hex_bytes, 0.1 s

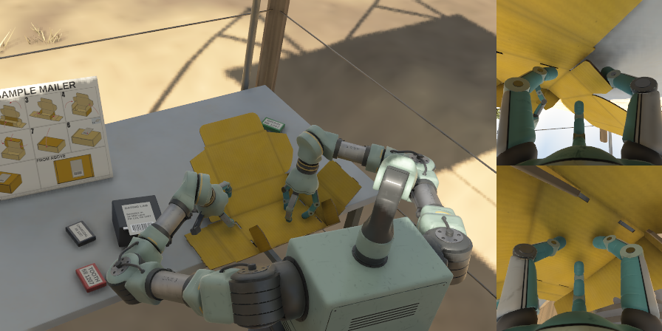R 289 1270 1412, -8 99 -14, 54 -8 -84, 48, tips 0 -32 147, 28 17 146, -27 15 147. L 76 1248 1375, 33 76 56, -93 37 5, 74, tips 0 45 147, 39 -23 146, -39 -23 147. Base. Camera 1291, 8 62 78, 99 -12 0

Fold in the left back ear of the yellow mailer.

8008008008008008009408008008008008008008008008007FC7467BB8418338847B4800800800800800800800800800800800800
